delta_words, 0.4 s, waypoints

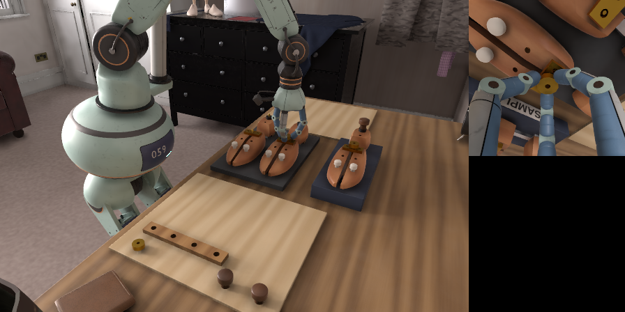R 154 448 913, 0 100 0, 40 0 92, 21, tips 0 -18 146, 17 8 146, -16 10 146. Base. Camera 538, 0 49 87, 100 0 0

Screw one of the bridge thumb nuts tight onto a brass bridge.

R right 0 cw 51 close 14t500507497i489495495m510493495 B500500500
